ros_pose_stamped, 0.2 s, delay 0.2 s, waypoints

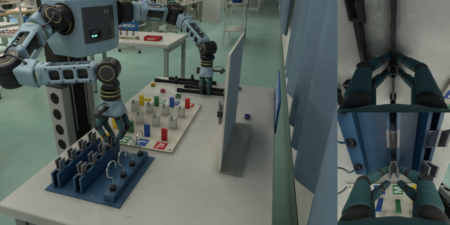R 443 -350 66, 0 0 -100, -99 -17 0, 15, tips 19 -15 131, 19 16 131, -19 16 131, -19 -16 131. L 482 339 12, 0 0 -100, 21 -98 0, 7, tips 19 11 131, 19 -13 131, -19 -12 131, -19 12 131. Base. Camera 1000 -1007 523, -44 80 -40, 88 48 0
right_pose: {position: {x: 0.4428, y: -0.3501, z: 0.0664}, orientation: {x: 0.765, y: -0.644, z: 0.001, w: 0.002}}
right_gripper: {position: 0.0149}
right_thumb: {thumb_x: 0.0186, thumb_y: -0.0151, thumb_z: 0.1309}
right_index: {index_x: 0.0186, index_y: 0.0160, index_z: 0.1309}
right_middle: {middle_x: -0.0186, middle_y: 0.0160, middle_z: 0.1309}
right_ring: {ring_x: -0.0186, ring_y: -0.0160, ring_z: 0.1309}
left_pose: {position: {x: 0.4822, y: 0.3391, z: 0.0125}, orientation: {x: -0.995, y: -0.104, z: 0.001, w: 0.002}}
left_gripper: {position: 0.0071}
left_thumb: {thumb_x: 0.0186, thumb_y: 0.0105, thumb_z: 0.1315}
left_index: {index_x: 0.0186, index_y: -0.0127, index_z: 0.1310}
left_middle: {middle_x: -0.0186, middle_y: -0.0122, middle_z: 0.1311}
left_ring: {ring_x: -0.0186, ring_y: 0.0122, ring_z: 0.1310}
base: {forward: 0.0000, left: 0.0000, turn_left: 0.000}

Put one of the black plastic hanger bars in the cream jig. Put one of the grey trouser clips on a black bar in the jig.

right_pose: {position: {x: 0.4427, y: -0.3502, z: 0.0667}, orientation: {x: 0.764, y: -0.645, z: 0.003, w: 0.001}}
right_gripper: {position: 0.0000}
right_thumb: {thumb_x: 0.0186, thumb_y: 0.0031, thumb_z: 0.1232}
right_index: {index_x: 0.0186, index_y: -0.0095, index_z: 0.1182}
right_middle: {middle_x: -0.0186, middle_y: -0.0102, middle_z: 0.1190}
right_ring: {ring_x: -0.0186, ring_y: 0.0102, ring_z: 0.1190}
left_pose: {position: {x: 0.4820, y: 0.3383, z: 0.0188}, orientation: {x: -0.995, y: -0.104, z: 0.001, w: 0.002}}
left_gripper: {position: 0.0000}
left_thumb: {thumb_x: 0.0186, thumb_y: -0.0030, thumb_z: 0.1243}
left_index: {index_x: 0.0186, index_y: 0.0058, index_z: 0.1220}
left_middle: {middle_x: -0.0186, middle_y: 0.0062, middle_z: 0.1221}
left_ring: {ring_x: -0.0186, ring_y: -0.0063, ring_z: 0.1219}
base: {forward: -0.0002, left: 0.0001, turn_left: 0.000}
